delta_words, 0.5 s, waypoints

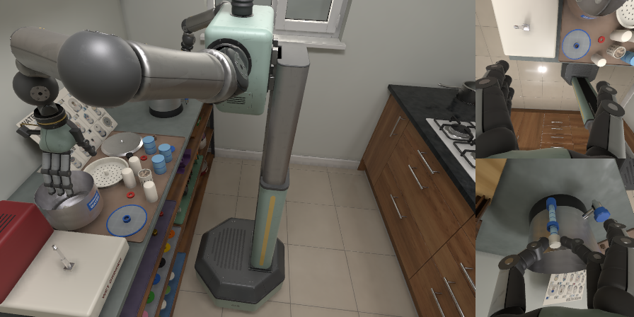R -335 721 1550, -30 90 -30, 66 -3 -75, 14, tips 0 -17 145, 23 78 145, 0 15 146, -23 88 141. L -407 502 515, 0 100 0, 12 0 99, 126, tips 0 76 145, 23 -74 147, 0 -74 147, -23 -74 147. Base. Camera 1723, 2 66 75, 100 -3 0

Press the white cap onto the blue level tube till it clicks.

R down 3 near 1 close 14t500499500i500499500m500501500r500501500 L right 0 B500500500
